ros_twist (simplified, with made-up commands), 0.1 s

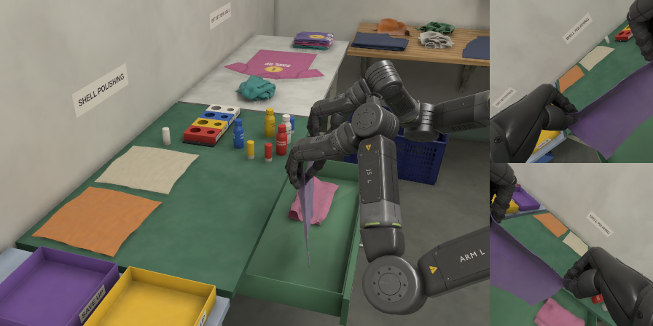R 511 -164 997, 21 2 -98, 97 9 22, 0, tips 15 36 124, 21 48 125, 4 47 125, -13 47 122, -27 49 109. L 512 34 997, 22 -3 -98, -97 10 -22, 0, tips 14 -41 125, 21 -53 126, 4 -51 126, -13 -47 122, -28 -49 110. Base. Camera 357 923 1553, 27 -82 -50, -95 -30 -1

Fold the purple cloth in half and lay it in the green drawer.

right_twist: {linear: {x: -0.057, y: -0.001, z: -0.060}, angular: {x: -0.01, y: 0.03, z: 0.00}}
right_gripper: {position: 0.000}
right_thumb: {thumb_x: 0.000, thumb_y: 0.000, thumb_z: 0.000}
right_index: {index_x: 0.000, index_y: 0.000, index_z: 0.000}
right_middle: {middle_x: 0.000, middle_y: 0.000, middle_z: 0.000}
right_ring: {ring_x: 0.000, ring_y: 0.000, ring_z: 0.000}
right_little: {little_x: 0.000, little_y: 0.000, little_z: 0.000}
left_twist: {linear: {x: -0.063, y: -0.002, z: -0.061}, angular: {x: 0.00, y: 0.03, z: 0.00}}
left_gripper: {position: 0.000}
left_thumb: {thumb_x: 0.000, thumb_y: 0.000, thumb_z: 0.000}
left_index: {index_x: 0.000, index_y: 0.000, index_z: 0.000}
left_middle: {middle_x: 0.000, middle_y: 0.000, middle_z: 0.000}
left_ring: {ring_x: 0.000, ring_y: 0.000, ring_z: 0.000}
left_little: {little_x: 0.000, little_y: 0.000, little_z: 0.000}
cmd_vel: {linear: {x: 0.000, y: 0.000}, angular: {z: 0.00}}
